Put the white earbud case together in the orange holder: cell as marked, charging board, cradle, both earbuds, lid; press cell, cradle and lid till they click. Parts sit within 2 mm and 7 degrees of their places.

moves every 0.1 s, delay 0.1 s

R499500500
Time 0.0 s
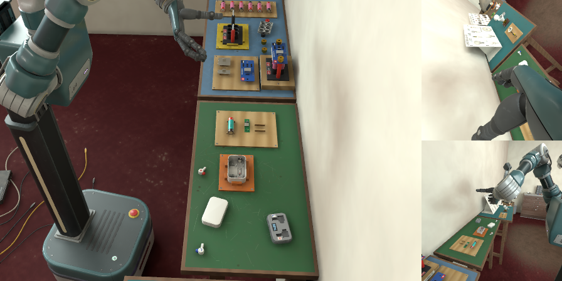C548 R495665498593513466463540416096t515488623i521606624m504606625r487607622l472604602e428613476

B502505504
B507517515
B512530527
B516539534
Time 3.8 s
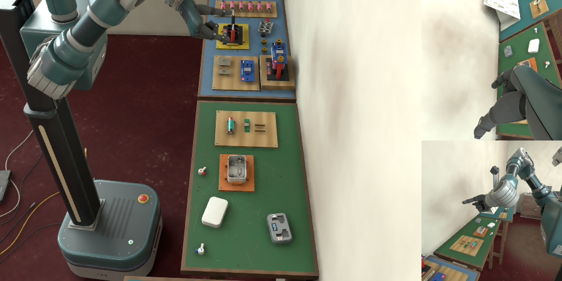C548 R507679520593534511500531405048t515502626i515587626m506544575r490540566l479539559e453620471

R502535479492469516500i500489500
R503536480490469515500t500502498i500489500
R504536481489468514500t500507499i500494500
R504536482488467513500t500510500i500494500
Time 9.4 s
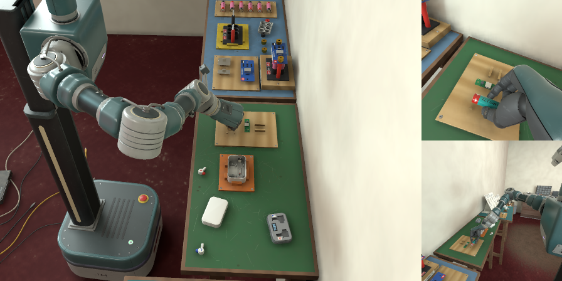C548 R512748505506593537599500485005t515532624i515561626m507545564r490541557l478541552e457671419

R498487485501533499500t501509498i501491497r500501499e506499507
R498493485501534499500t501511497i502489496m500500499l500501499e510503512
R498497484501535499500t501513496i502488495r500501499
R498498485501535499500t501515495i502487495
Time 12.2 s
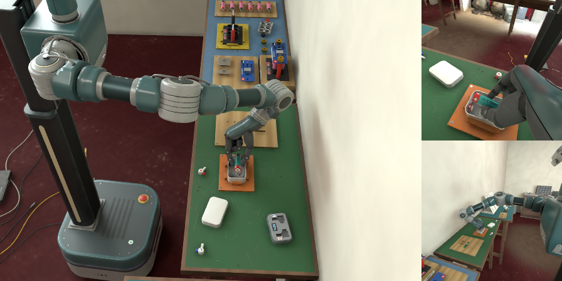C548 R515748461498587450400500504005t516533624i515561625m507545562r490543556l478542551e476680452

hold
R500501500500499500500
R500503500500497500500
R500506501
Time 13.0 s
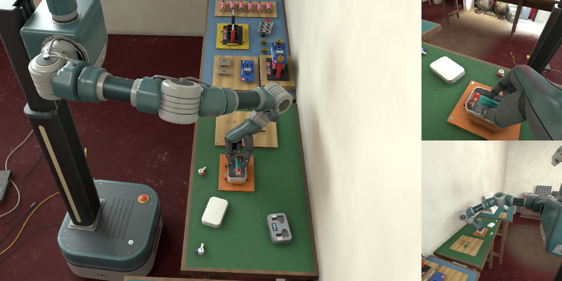C548 R516752460500587450400500501005t516532624i515561626m507545563r490543556l478542551e476682453

R499501503
R499501504
R499501504501500500500
R499501502504500500500
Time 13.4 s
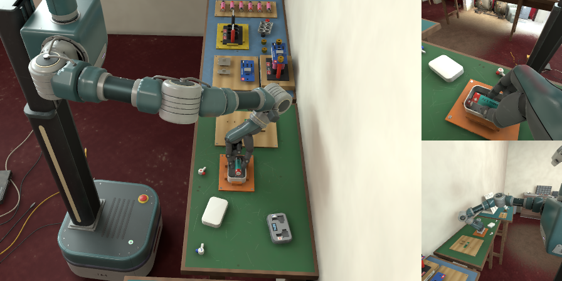C548 R516752461500587451400500501005t516533624i515561626m507545563r490543556l478542551e476682454

R499501500508500500500
R499501499509500500500
R499501499509500499500
hold
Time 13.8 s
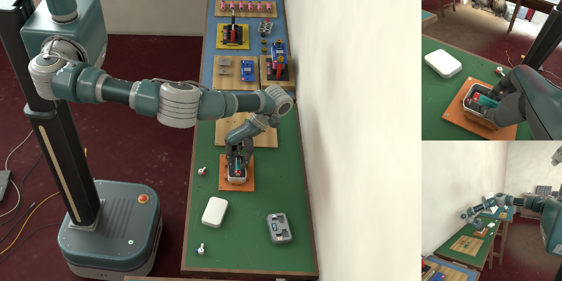C548 R516753461500592461400500501005t517533624i515561626m507545563r490543556l478542551e475682449

R499500500502500500500
hold
hold
Rt500505499i501493498
Rt500502499i500498499
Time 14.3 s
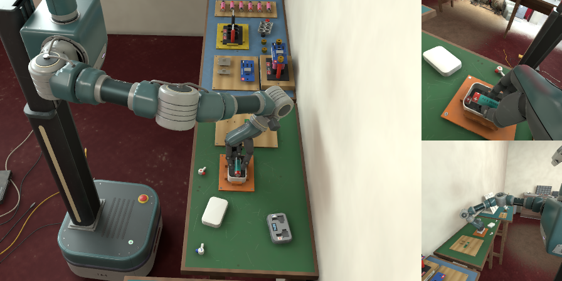C548 R516753461500593463400500501005t517533624i515561626m507545563r490543556l478542551e475682448

Rt500499500i500501500
Rt500498500i500501500
Rt500497500i500502500
Rt500496500i500502500
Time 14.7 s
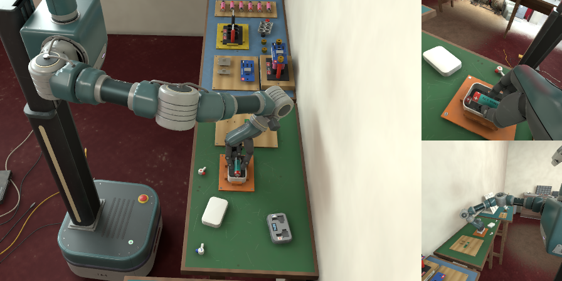C548 R516753461500593463400500501006t517533624i515563626m507545563r490543556l478542551e475682448

Rt500495501i500503500
Rt500494501
R499499501t499493501i499503500
R499497501t499492501
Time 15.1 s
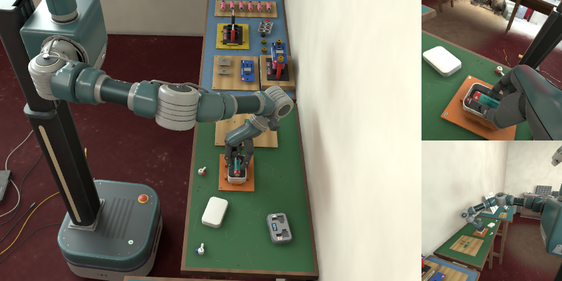C548 R516753461500593463400500501006t517533624i515564625m507545563r490543556l478542551e475682448

R500495501t499491501
R500493501i499503500
R499492501t500492501
R499490501500498500500
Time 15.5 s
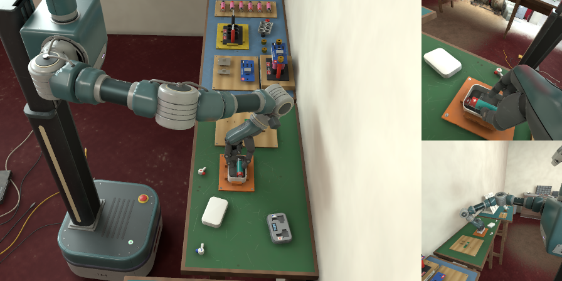C548 R516751461500593463400500501014t516527624i515567625m507545563r490543556l478542551e475681448

R499488501501494500500t498497501i500498500m499499508r500498507l501498506
R499490500504484500500t498501500
R498493499506474501500t499503500i500499500m500499508
R498496499507469502500m500500505r500500502
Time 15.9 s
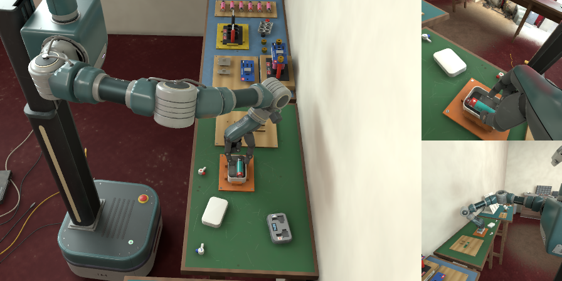C548 R516747461509595471404500472014t515526625i515566625m506543572r490541563l479540557e473676445

R499498499508468503500t500502500m500500502r500500502l500500502
R500499499507467504500m500500501e495489491
R500499499507467505500m500500501
R500499499506467506500r500499501l500499501
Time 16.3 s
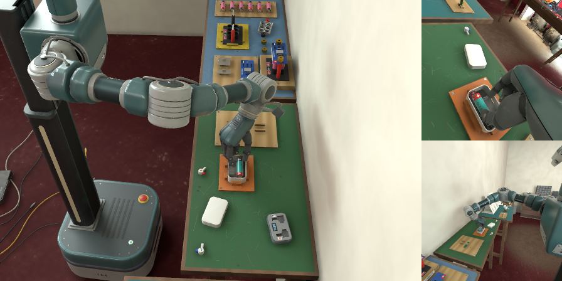C548 R516747461513598487428500430012t515527625i515566625m506543574r490541565l478540559e471671440

R501499499505467507500
R501500499504467507500r500499501
R501500499504467507500
R501500500503470507500
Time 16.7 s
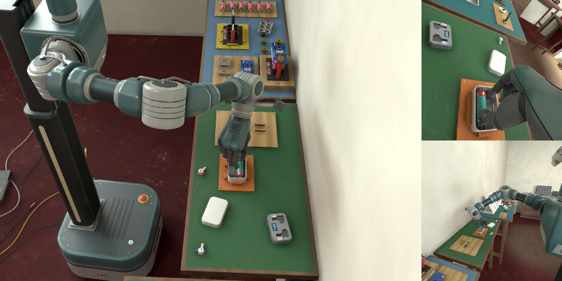C548 R517747460506600498470500405012t515527625i515566625m506543574r490540566l478539559e468668435

R501500501502474506500
R501499501501481505500
R500499501500488503500
R500500501500494501500
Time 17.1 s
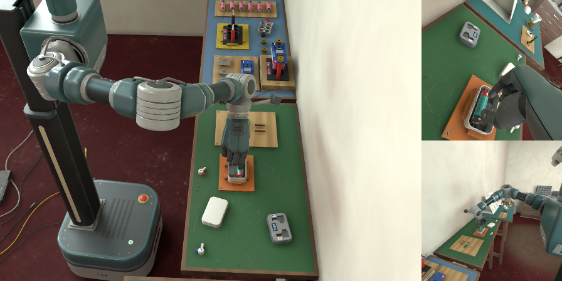C548 R517747460500600500495500400012t515527625i515566625m506543574r490540566l478539559e466666433

hold
hold
hold
R498504502
R498508502
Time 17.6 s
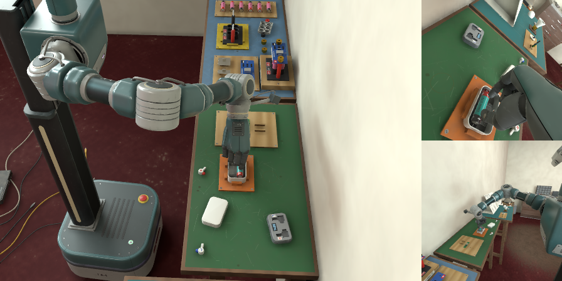C548 R517749460500600500496500400012t515527625i515566625m506543574r490540566l478539559e466666433

R499509502
R500507502
R499507501
R499509501
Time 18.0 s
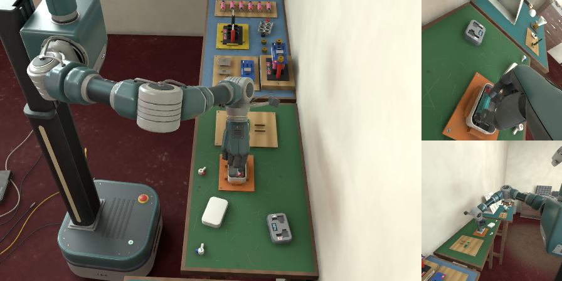C548 R517751460500600500495500400012t515527625i515567625m506543574r490540566l478539559e467668433

R499509501
R499510501499500501500
Re503504504
R498510501
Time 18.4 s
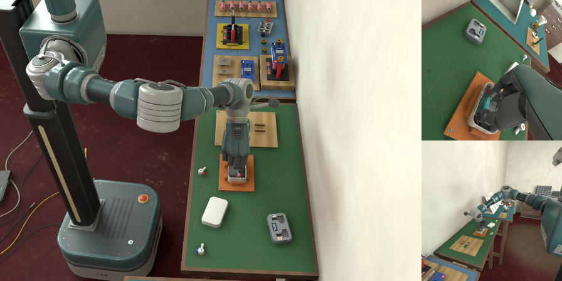C548 R518752461501600500495500400012t514528624i515567625m506543574r490540566l478539559e467668434

Rt502499500i501499500
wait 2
Rt502499501
Rt502500500i500498499
Rt502507499i501492498m500500498r500500498l501500499
Rt503513497i502486496m500500497r500500497l501500497
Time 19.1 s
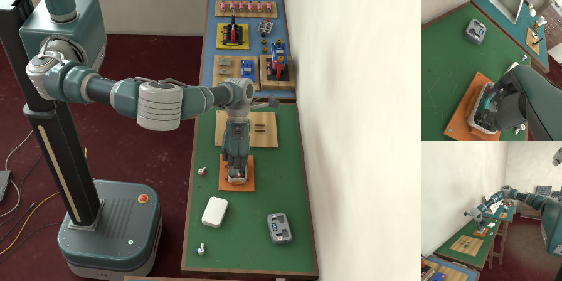C548 R518752461500600500495500400011t514528623i516566625m506543574r490540566l478539559e467668434

Rt503520494i503481493m500500497r500500497
Rt500495502i498508502m500500502r500500502l500500502
Rt500489503m500500502r500500502l500500502
Rt500485504m500500502r500500502
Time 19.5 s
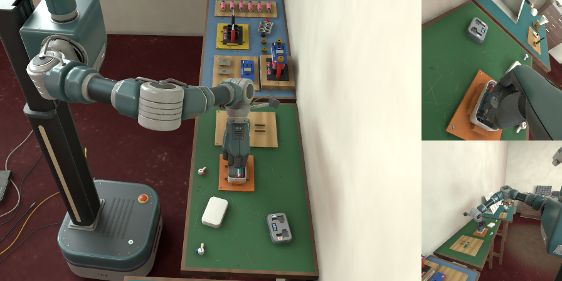C548 R518752461500600500496500400000t515538621i517557623m507543573r490540565l479539558e467669434

Rt500485504i499510503l500500501
Rt500485504i499510503
Rt500484503i499511502
R498509502500500501500t499483503i498511502
